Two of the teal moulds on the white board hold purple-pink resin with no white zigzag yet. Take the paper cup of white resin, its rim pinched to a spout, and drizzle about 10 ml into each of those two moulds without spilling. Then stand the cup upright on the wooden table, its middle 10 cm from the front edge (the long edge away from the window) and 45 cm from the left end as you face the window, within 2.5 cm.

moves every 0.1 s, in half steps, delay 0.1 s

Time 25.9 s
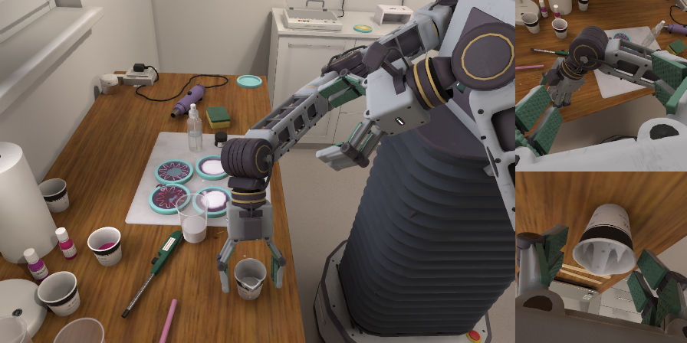C539 R504643347507585448599500513084e560589459 L531574370433566534509461592112e615607297

R499432528
R497418538
R496416546
R496418552
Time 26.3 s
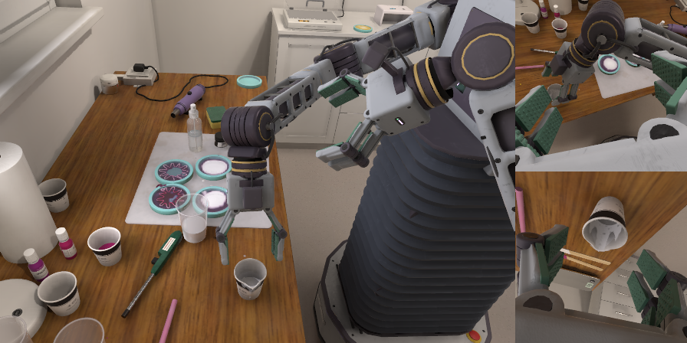C539 R503627355506585448599501513084e555586469 L531574370433566534509461592112e615607297

R497428549e487488538
R498446536
R499468523
hold
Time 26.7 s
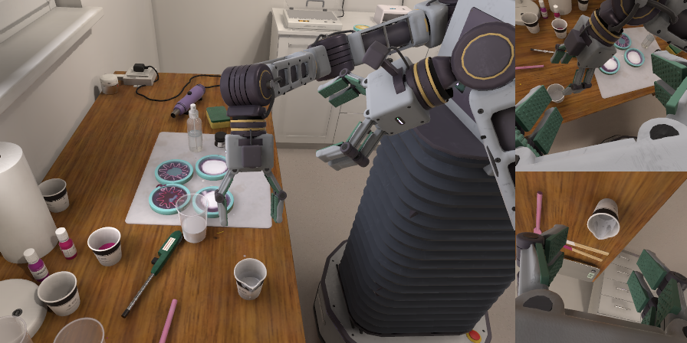C539 R502615363507585448599501513084e552584476 L531574370433566534509461592112e615607297

hold
hold
R503496503
hold
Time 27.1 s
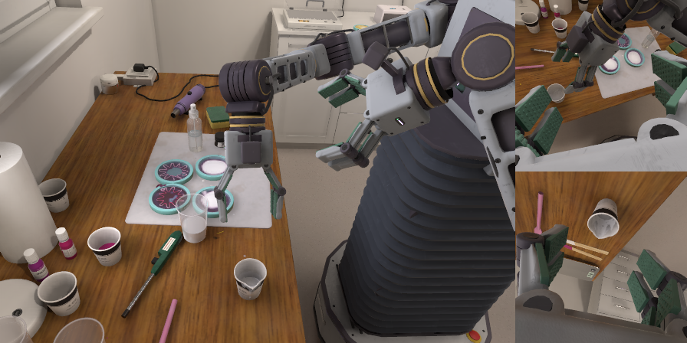C539 R502615363507585448599500513084e552584476 L531574370433566534509461592112e615607297

hold
hold
hold
hold
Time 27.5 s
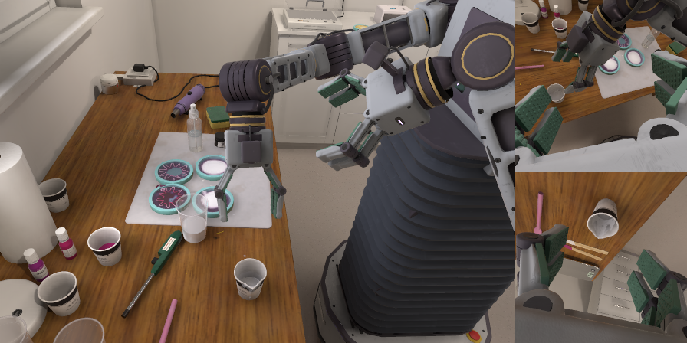C539 R502615363507585448599500513084e552584476 L531574370433566534509461592112e615607297

hold
hold
hold
hold
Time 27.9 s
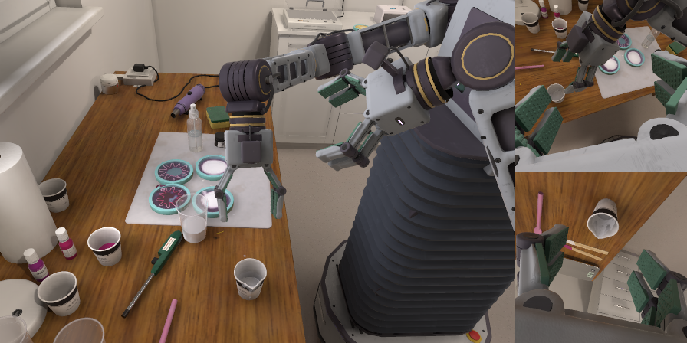C539 R502615363507585448599500513084e552584476 L531574370433566534509461592112e615607297

hold
hold
hold
hold
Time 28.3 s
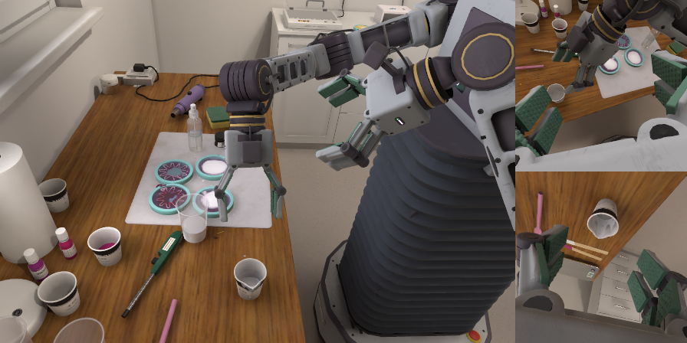C539 R502615363507585448599500513084e552584476 L531574370433566534509461592112e615607297

done
